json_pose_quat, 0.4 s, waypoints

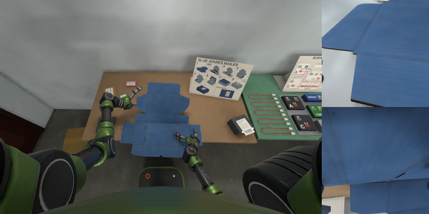R 418 -180 840, 75 23 -62, -25 97 6, 126, tips 0 -76 145, 12 75 146, -12 74 147. L 622 132 996, 47 -88 -8, -42 -14 -89, 126, tips 0 76 146, 12 -74 147, -12 -74 147. Base. Head 0 60. Camera 98 1 1770, 50 0 -87, 0 -100 0
{"right": {"position": [0.418, -0.180, 0.840], "rotation": [0.427, -0.100, 0.895, 0.083], "gripper": 0.126, "thumb": [0.000, -0.076, 0.145], "index": [0.012, 0.075, 0.146], "middle": [-0.012, 0.074, 0.147]}, "left": {"position": [0.622, 0.132, 0.996], "rotation": [0.012, -0.335, 0.654, -0.678], "gripper": 0.126, "thumb": [0.000, 0.076, 0.146], "index": [0.012, -0.074, 0.147], "middle": [-0.012, -0.074, 0.147]}, "base": [0.000, 0.000, 0.000], "head": [-0.001, 1.049]}

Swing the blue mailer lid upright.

{"right": {"position": [0.416, -0.180, 0.832], "rotation": [0.421, -0.102, 0.897, 0.083], "gripper": 0.118, "thumb": [0.000, -0.069, 0.148], "index": [0.012, 0.073, 0.147]}, "left": {"position": [0.523, 0.119, 1.019], "rotation": [0.004, -0.328, 0.677, -0.659], "thumb": [0.000, 0.074, 0.146], "index": [0.012, -0.074, 0.146], "middle": [-0.012, -0.073, 0.147]}}
